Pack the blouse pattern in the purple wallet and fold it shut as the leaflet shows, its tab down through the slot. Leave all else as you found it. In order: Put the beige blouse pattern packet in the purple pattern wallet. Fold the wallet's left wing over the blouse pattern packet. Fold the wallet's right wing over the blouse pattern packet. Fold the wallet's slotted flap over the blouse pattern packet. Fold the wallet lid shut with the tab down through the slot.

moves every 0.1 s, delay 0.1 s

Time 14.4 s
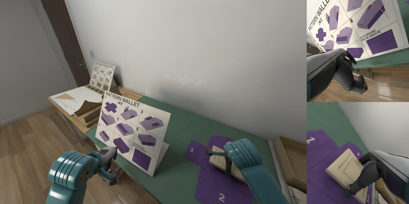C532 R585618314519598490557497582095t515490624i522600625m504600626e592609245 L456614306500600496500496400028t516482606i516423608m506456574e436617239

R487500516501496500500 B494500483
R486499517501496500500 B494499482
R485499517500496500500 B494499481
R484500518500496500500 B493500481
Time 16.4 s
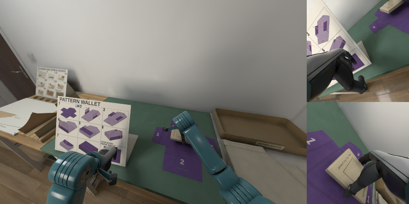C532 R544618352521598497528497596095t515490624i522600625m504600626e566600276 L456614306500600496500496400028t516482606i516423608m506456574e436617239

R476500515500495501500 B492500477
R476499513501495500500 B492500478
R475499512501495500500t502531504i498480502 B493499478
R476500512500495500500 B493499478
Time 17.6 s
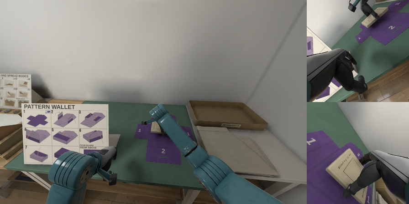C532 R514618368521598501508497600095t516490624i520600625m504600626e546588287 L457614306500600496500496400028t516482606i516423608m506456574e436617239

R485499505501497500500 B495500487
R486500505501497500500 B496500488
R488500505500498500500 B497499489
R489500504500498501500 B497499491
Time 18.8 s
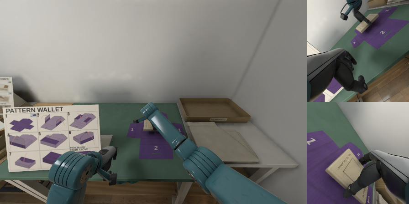C532 R502618372521598503501497600095t515490624i521600625m504600625e537580290 L456614306500600496500496400028t516482606i516423608m506456574e436617239

hold
R502508502
R504516504e505498503
R504517504e506497504
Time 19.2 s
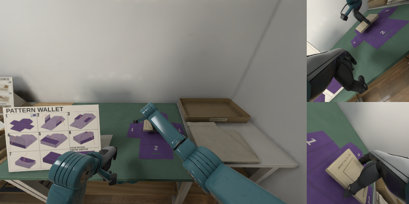C532 R502618373520598503501497600095t515490624i521600625m504600625e537580290 L456614306500600496500496400028t516482606i516423608m506456574e436617239

R504514504e504497503
R502511502e502499502
R500508501e502499502
R499507500e501499502
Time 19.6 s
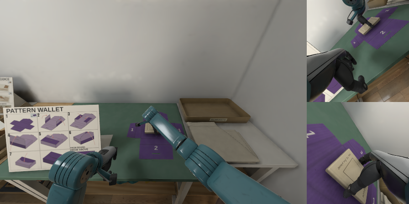C532 R504625374521598503501497600095t515490624i521600625m504600625e539579291 L457614306500600497500497400028t516482606i516423608m506456574e435617238

R500507499t499531503i500480502e502500501 L500499504
R500504495e504503500 L500497523500503498500e487495525
R500504490e509509498 L500494544499505496500e474488545
R498504481e516514496 L499493554498506495500e471481552
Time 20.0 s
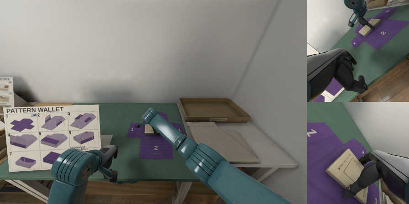C532 R504627374521598503501497600095t514491624i521600625m504601625e540579291 L457614307500600496499496400028t516482606i516423608m506456574e434617243

R496503472e521515496 L500492555499506496500e476478549
R496503466t503530504m500487501e523513497 L502492554499506497500e484476545
R495503464e521510498 L503494554498505499500e497476543
R495503464e516510495 L504495555498504501500
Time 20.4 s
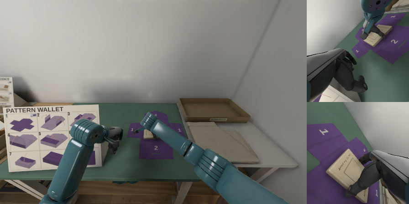C532 R502627364520598504501496600094t512491624i522601625m504601625e548585290 L457611332505600493489494401028t516482606i516423608m506456574e424607264

R496503464t505531504e511513492 L508497553498504503500e507471541
R495504464e508514490 L514500550497503504500e506467539
R495504464 L521505546497502505500e507465537
R495504465 L529511537498502504500e511468530
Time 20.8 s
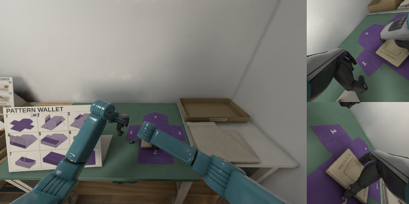C532 R500627349520598503501496600095t513491624i522600625m504601625e554589287 L460610354501599487484488402028t516482606i516423608m506456574e426595281

R496504464 L534516527498502502500e520477521
R496504464 L538519518499501501500e529486514
R496504465 L541520513499501500500
R496504470 L542521511499501500500
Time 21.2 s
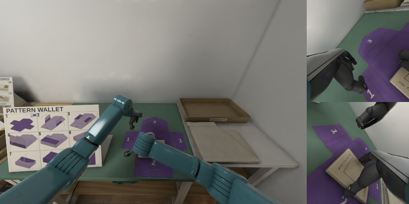C532 R498627337520598503501497600095t514491624i522601625m504601626e556594283 L471615366497599483483483403028t516482606i516423608m506456574e435584292

R497504477 L539520509499501500500
R499504486t504531504i498480503 L525513505e518490504
hold
hold
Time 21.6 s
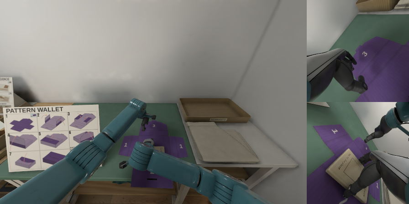C532 R497627326520598503501497600095t514491624i522601625m504601625e556597280 L487623370496598481482480404028t516482606i516423608m506456574e447579294

hold
L501500500
hold
R500501499 L501500503
R500495501 L501500509
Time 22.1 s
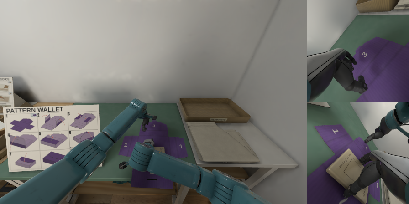C532 R497627326520598503501497600095t514491624i521601625m504601626e556597280 L488623370496598482482481404028t516482606i516423608m506456574e447579294

R501492508 L501500513
R503492518500501500500 L500500514e508480508
R504496526 L501500514e510477509
R505498531501501500500t499530503i500479502m500489500 L500500514
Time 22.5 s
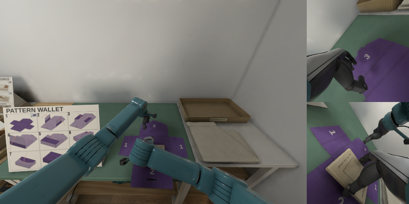C532 R497625329521598502501497600095t517491624i520601625m504600626e555595282 L488624375496598481481481404028t516482606i516423608m506456574e450573297

R505500530501501500500 L500500510
R505501525
R503503517
R501506508t499531504 L500500500
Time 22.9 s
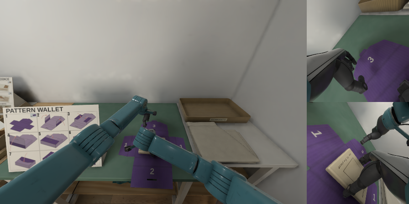C532 R499625340521598502503497600095t517490624i521600625m504600626e554592285 L488623379496598481482481404028t516482606i516423608m506456574e455566299

R500507502
hold
Rt499531504
hold
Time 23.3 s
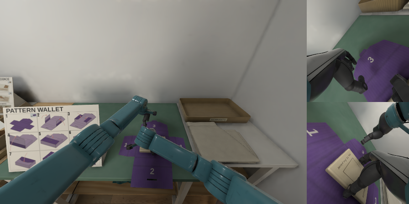C532 R500627343521598502503497600095t515490624i521600625m504600626e554592285 L488623379496598482482481404028t516482606i516423608m506456574e455566299

hold
R500501499500500500500t499515503i500490502m500495500
Rt501500500i500499500m500499500
Rt500499500i500501500m500501500
Rt501499500i500501500m500502500
Rt501500500i500501500m500502500
Rt501500500i500502500m500503500
Rt500495497i500508497m500507498
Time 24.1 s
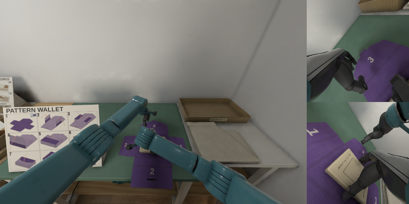C532 R500627343521598502503497600096t515486622i521603624m504603625e554592285 L488623379496598482482481404028t516482606i516423608m506456574e455566299

Rt500494496i500508497
Rt499496498i500505498
Rt500501501i500501500
R500501501t498503502
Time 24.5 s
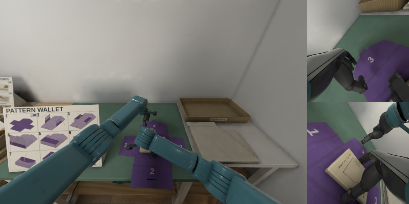C532 R500627343521598502502497600096t515481620i521611622m504609624e554592285 L488623379496598481482481404028t516482606i516423608m506456574e455566299

R500502501499501500500t500503501i500499500
R500503500i500499500
R500504500499500500500
R500504498
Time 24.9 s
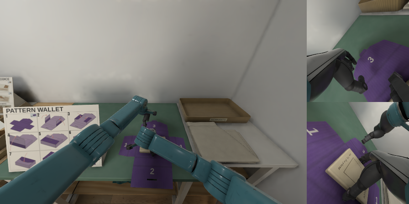C532 R500628343521598501503498600096t515485621i521609622m504610623e554592285 L488623379496598482482481404028t516482606i516423608m506456574e455566299

R500502496 L500500498
R499502490500499500500 L499500496500499500500
R498502483e505504497 L498501492e484511499
R497502478500498500500t501499500 L498501490500499500500e481512498
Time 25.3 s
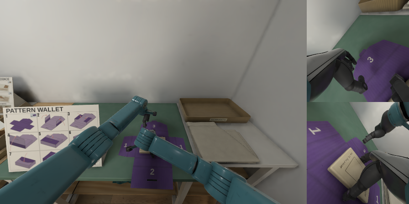C532 R499628341520598501502499600096t514485621i521610622m504610623e554593284 L488623378496598482482481403028t516482606i516423608m506456574e453568299

R497502476500498499500t502499500 L498502488499499500500
R497502475500498499500 L498501488
R497502475500498500500i500499501 L498501488500499500500
R497502478500498500500 L498501490
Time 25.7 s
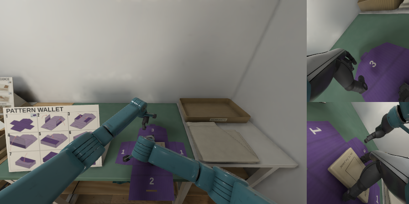C532 R498628331521598502499499600096t514484621i521610622m504610623e556595282 L487624373496598481484481403028t516482606i516423608m506456574e446573297

R497502482 L498501491500499500500
R499502488i501498501 L498500495
Ri501497500
Rt502500500 L500500500
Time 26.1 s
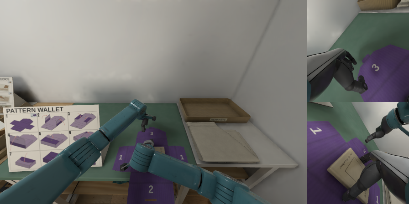C532 R497628325521598502498498600096t515484621i521610622m504610623e556598280 L487624370497598482485481403028t516482606i516423608m506456574e442577296

R500502499
R500502499500499500500
hold
hold
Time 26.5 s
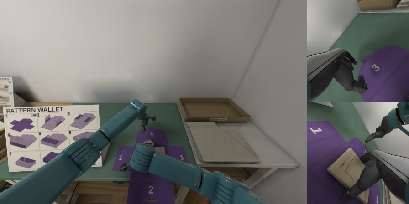C532 R497628325520598502497499600096t515484621i522608622m504610623e557598280 L486624370497598481485481403028t516482606i516423608m506456574e442577296

R500503500 L501504500
R500505500i500500501 L501509501
R500505500i500501500 L501512501
L502512501
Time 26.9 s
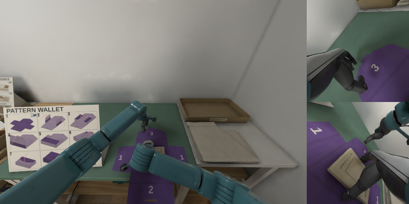C532 R497629325520598502497498600096t515484621i521608623m504610623e557598280 L487627370496598481485481403028t516482606i516423608m506456574e443578296

Rm501500500 L502512501500501499500
Rt503501500 L501510502
L500507501
hold
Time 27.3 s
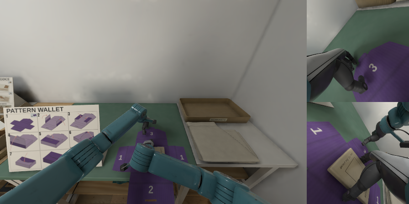C532 R497629325520598502497499600096t515484621i521609622m504610623e556598280 L487631370497598481484481403027t516482606i516424608m506456574e444578295

Ri501501500m501500500 L500502500
Rt501503501
Rt501507502i500497501m500498501
Rt501510503i500495502m500496501 L500501497
L500501494
Rt501507502i500496501 L500502494
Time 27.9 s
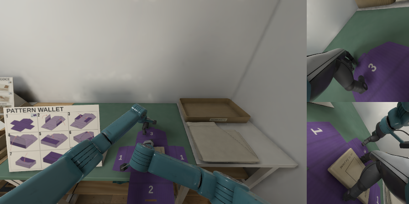C532 R497629325520598502497499600096t514485621i521608623m504610624e556598280 L488631370497598482484482403028t516482606i516423607m506456574e444579295

Rt501505502i500498501m500498501 L500501495
Rt501503501i500499500 L500499497
Rt501502501i501500500m501500500 L500497499i500501500
Rt502501500 L500494499
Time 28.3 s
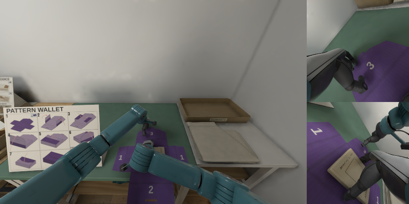C532 R496628325520598502497498600096t513485621i520608623m503608624e556598280 L488631368497598482484482403029t516482606i516421608m506456574e442581294

Ri501501500 L500491499i501503499
L500488498
Rt501500500m500501500 L500485496i501504499
L500482493i501505499
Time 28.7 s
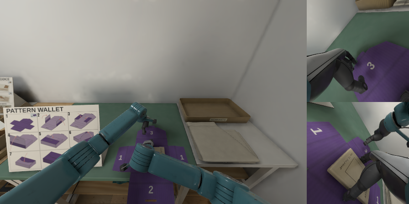C532 R496629325520598502497498600096t514485621i521608623m504608624e556598280 L487626367497598482484482403029t516482606i516421608m506456574e441580294

L500481490
L500481487i501507499
Ri500501499 L500482484
L501485481i501508499
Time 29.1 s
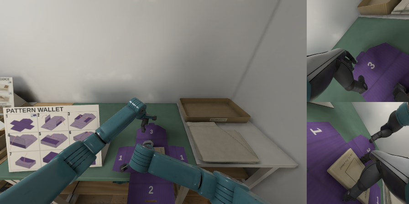C532 R496629325520598502497498600096t514484621i521608623m504608624e556598280 L487618363497598482484482403029t516482606i516421608m506456574e438580294

L501487483i501506499
Rt502503501i501500500 L503489498
Rt502506502i500498501m500499501 L506491517i500503500
Ri500497501 L512500528i500501500
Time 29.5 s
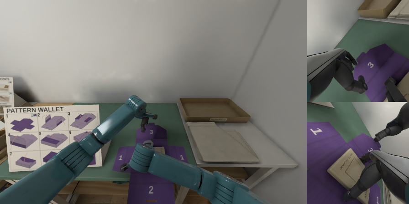C532 R497629325520598502497498600096t513484621i521608622m504608624e557598280 L488613359497598482484482403026t516482606i517427607m506456574e436580294

Rt502506502 L516511530501500500500i499498501
Rt502504501i500498500 L517520525i499496501e526483506
Rt502503501i501500500 L514525519502500500500e520486504
Rt502502500m501499500 L509527511503500500500i500497500e511495501
